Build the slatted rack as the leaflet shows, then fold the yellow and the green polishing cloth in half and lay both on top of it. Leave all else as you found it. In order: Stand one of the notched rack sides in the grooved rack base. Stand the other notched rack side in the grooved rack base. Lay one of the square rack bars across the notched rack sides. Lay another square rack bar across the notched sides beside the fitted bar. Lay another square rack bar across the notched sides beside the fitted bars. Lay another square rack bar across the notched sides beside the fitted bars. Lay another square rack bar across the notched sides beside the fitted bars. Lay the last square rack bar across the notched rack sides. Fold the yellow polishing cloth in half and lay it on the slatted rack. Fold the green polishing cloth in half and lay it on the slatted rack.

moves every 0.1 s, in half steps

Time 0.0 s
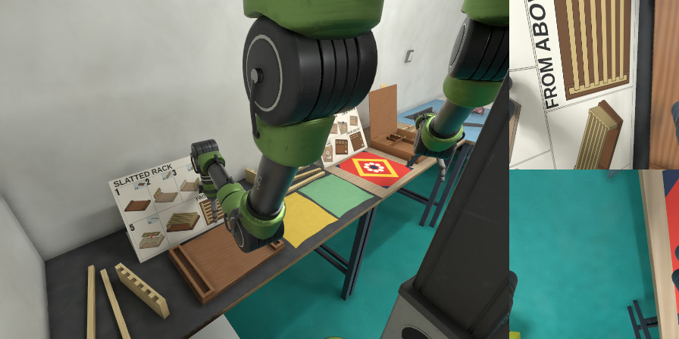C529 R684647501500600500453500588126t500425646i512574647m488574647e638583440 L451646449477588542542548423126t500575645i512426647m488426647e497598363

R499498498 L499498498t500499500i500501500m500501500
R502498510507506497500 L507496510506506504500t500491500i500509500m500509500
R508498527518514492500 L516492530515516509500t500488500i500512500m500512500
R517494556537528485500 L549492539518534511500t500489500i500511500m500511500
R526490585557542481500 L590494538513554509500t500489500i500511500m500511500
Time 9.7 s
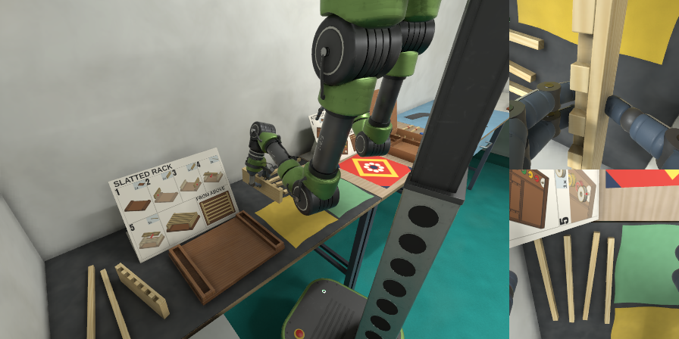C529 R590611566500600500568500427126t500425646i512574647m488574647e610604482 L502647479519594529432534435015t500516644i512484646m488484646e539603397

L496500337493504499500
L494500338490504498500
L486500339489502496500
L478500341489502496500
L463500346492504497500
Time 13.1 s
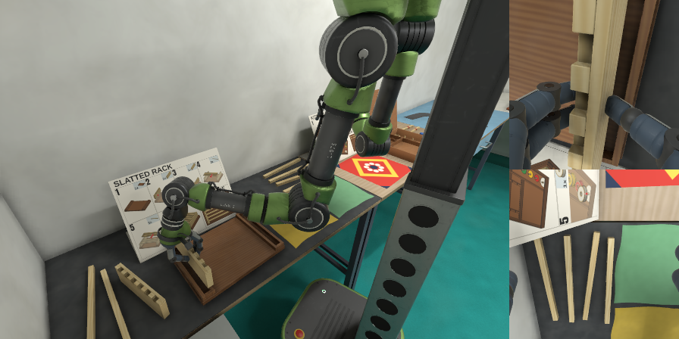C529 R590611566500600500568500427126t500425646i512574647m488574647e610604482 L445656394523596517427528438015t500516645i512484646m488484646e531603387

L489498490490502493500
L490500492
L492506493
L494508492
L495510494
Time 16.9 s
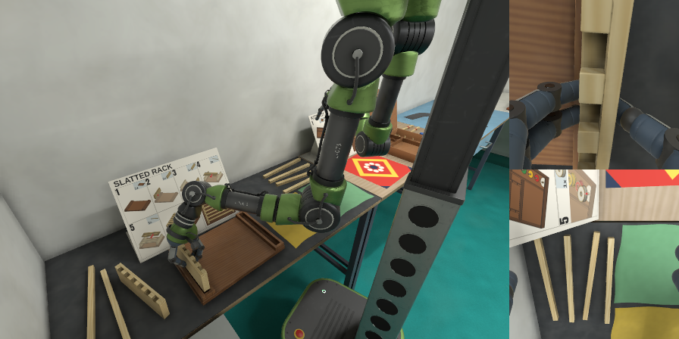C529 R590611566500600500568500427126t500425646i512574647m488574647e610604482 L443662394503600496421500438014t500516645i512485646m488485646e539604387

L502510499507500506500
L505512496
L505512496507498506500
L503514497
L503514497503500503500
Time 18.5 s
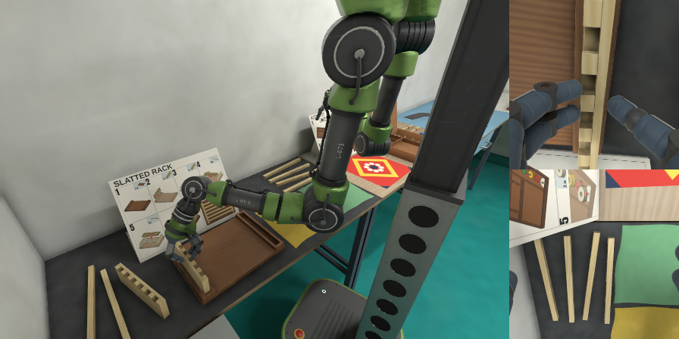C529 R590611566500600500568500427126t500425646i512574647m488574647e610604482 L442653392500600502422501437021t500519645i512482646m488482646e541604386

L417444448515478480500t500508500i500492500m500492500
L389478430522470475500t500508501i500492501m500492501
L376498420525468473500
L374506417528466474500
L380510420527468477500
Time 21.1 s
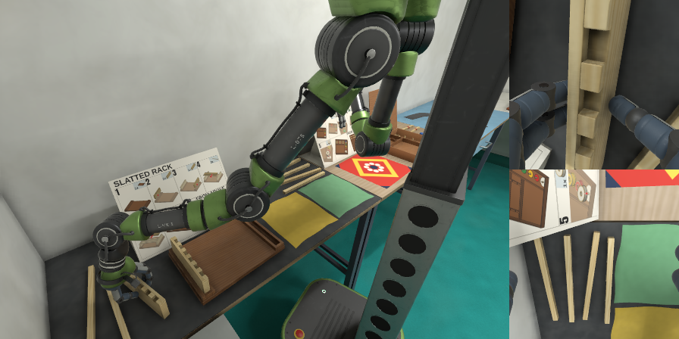C529 R590611566500600500568500427126t500425646i512574647m488574647e610604482 L410668374519594527446533422024t500520645i512480647m488479646e492588380

Lt500496500i500505500m500505500
Lt500496500i500505500
Lt500501500i500502500m500505500
Lt500496499i500504499m500503499
Lt500488495i500510496m500509497
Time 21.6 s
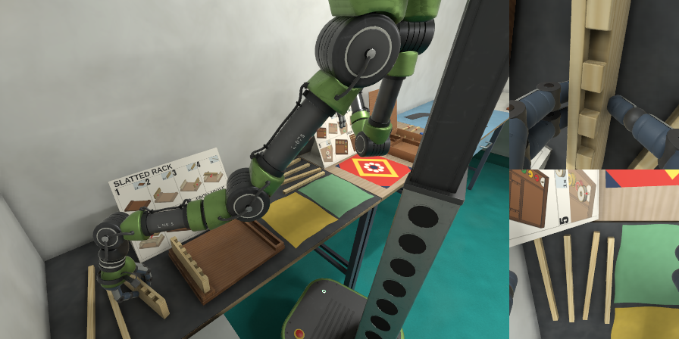C529 R590611566500600500568500427126t500425646i512574647m488574647e610604482 L410668374519594527446533422019t500519646i512483647m488483647e493588380

Lt500479491i500515494m500514494
Lt500478490i500517493m500515494
Lm500516494
Li500517493
hold
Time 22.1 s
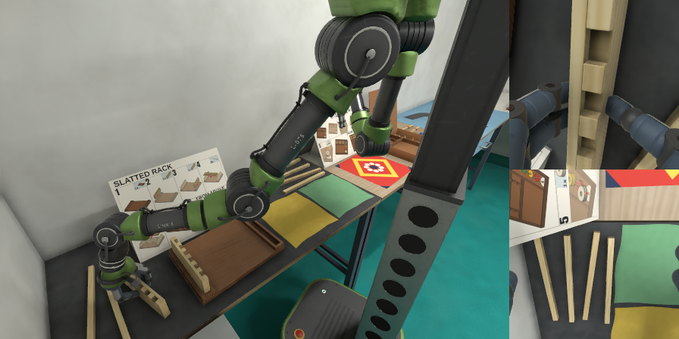C529 R590611566500600500568500427126t500425646i512574647m488574647e610604482 L410668374519594527446533422015t500517645i512485646m488484646e493588380

hold
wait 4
L502470499
L503440501
L503400503
L512372508498502501500
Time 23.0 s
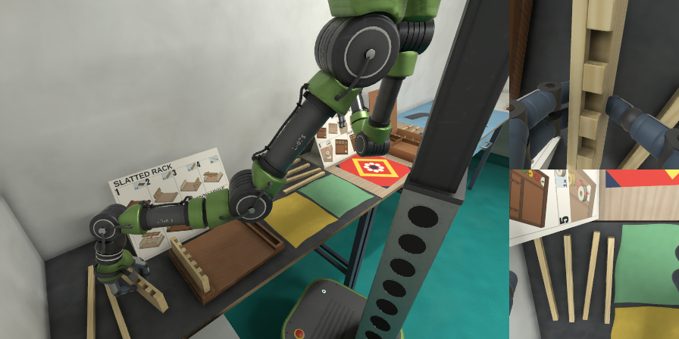C529 R590611566500600500568500427126t500425646i512574647m488574647e610604482 L410659374518595527446533422015t500517645i512485646m488484646e494590380

L535368524498504501500
L561378543498506501500
L591414564500508500500
L611448579500508500500
L624476589500510500500
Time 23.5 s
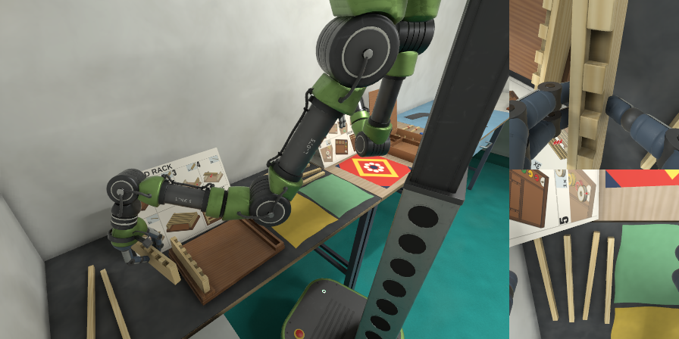C529 R590611566500600500568500427126t500425646i512574647m488574647e610604482 L423641384518595525443531424015t500517645i512485646m488484646e506596384

L630490593500510500500
L631496594498510501500
L631500594498510501500
L630500593498512501500
L630500593500512500500
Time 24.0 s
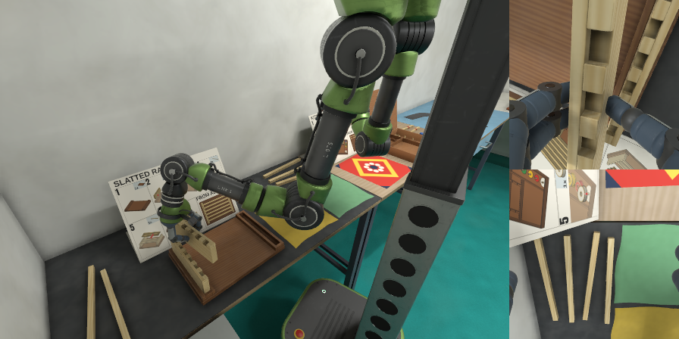C529 R590611566500600500568500427126t500425646i512574647m488574647e610604482 L445640401519596522438529427015t500517645i512485646m488484646e529603388

L629500591500512500500
L630500593500510500500
L629500591500510500500
L630500593500510500500
L629500591500510500500
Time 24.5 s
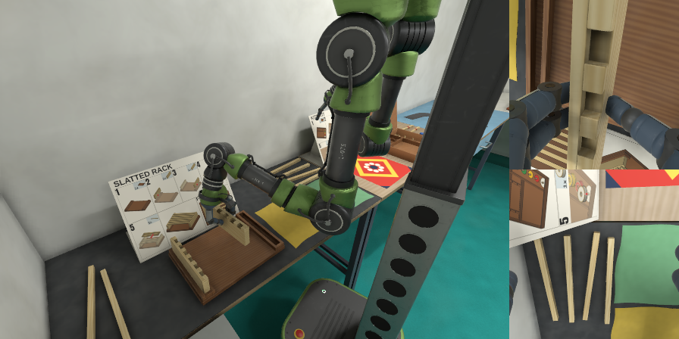C529 R590611566500600500568500427126t500425646i512574647m488574647e610604482 L473640421519596520432527432015t500517645i512485646m488484646e547604384

L629500591500512500500
L627506592500512500500
L624516589500510500500
L609544580500508500500
L588572563500508500500
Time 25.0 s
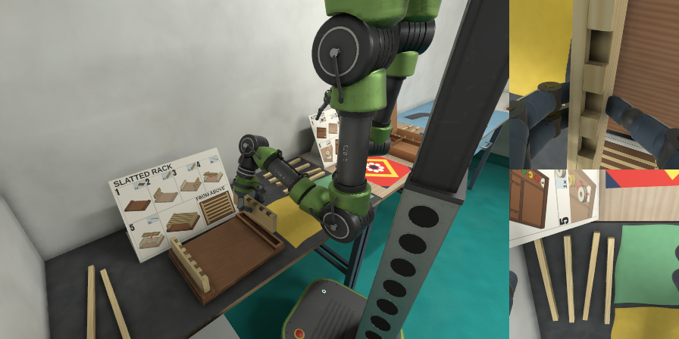C529 R590611566500600500568500427126t500425646i512574647m488574647e610604482 L496644438520597517427526437015t500517645i512485646m488484646e553604376

L558586542
L534580522
L515556509
hold
hold
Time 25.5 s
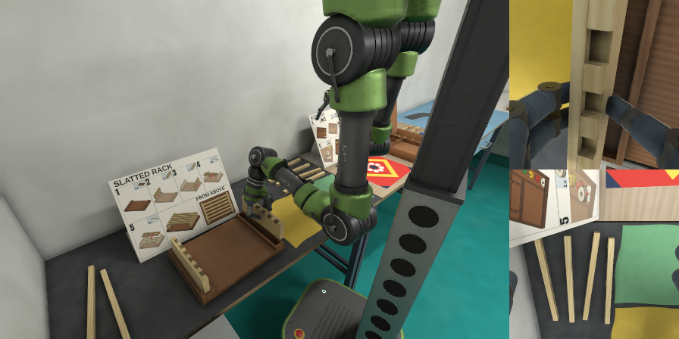C529 R590611566500600500568500427126t500425646i512574647m488574647e610604482 L502656442520596517426526438015t500517645i512485646m488484646e553603373

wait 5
L501500497
hold
hold
hold
L499498498
hold
hold
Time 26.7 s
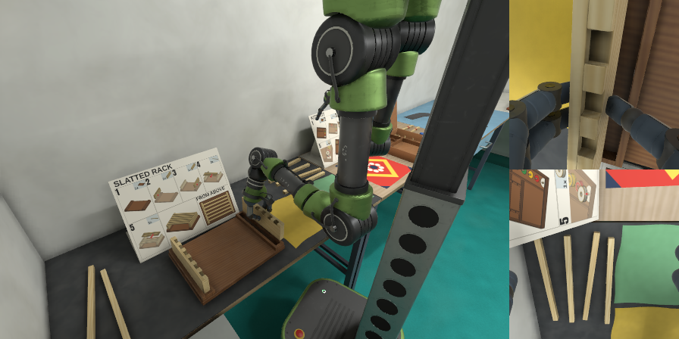C529 R590611566500600500568500427126t500425646i512574647m488574647e610604482 L501657442520596517426526438015t500517645i512485646m488484646e553603373

L498498496
L495498494497500499500
L490498493497500497500
L488498492495500498500
L487498491495500498500
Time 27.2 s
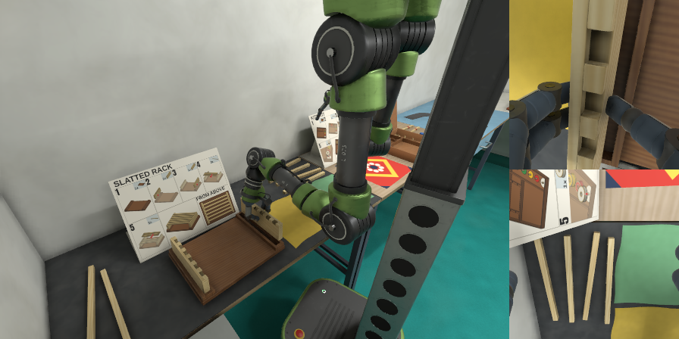C529 R590611566500600500568500427126t500425646i512574647m488574647e610604482 L500657441521597515426526438015t500517645i512485646m488484646e553603374

L486498489495500498500
L488500488497498497500
L489500490497500497500
L494504492
L496506495
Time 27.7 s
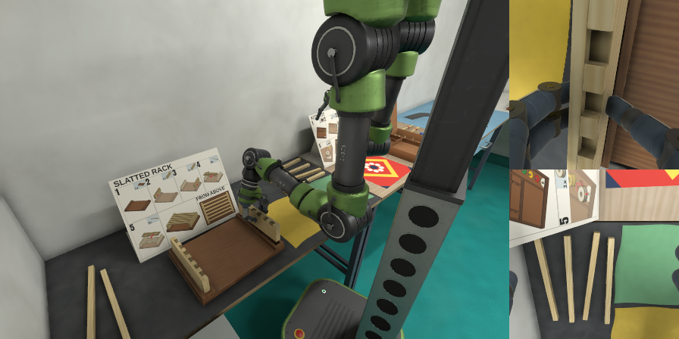C529 R590611566500600500568500427126t500425646i512574647m488574647e610604482 L498657439523596513427526437015t500517645i512485646m488484646e552604376

L499510498
L502510499
L501510502
L497508503
L497510503503500501500
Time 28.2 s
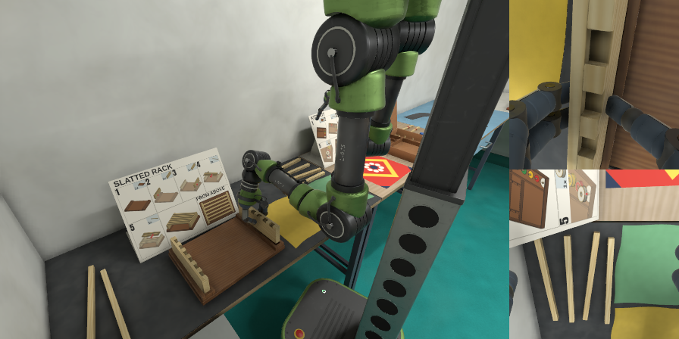C529 R590611566500600500568500427126t500425646i512574647m488574647e610604482 L498659440523597512427526437015t500517645i512485646m488484646e552604377

L498510501506500504500
L501512497507498506500
L503512497507498506500
L501512497
L501514497504500505500
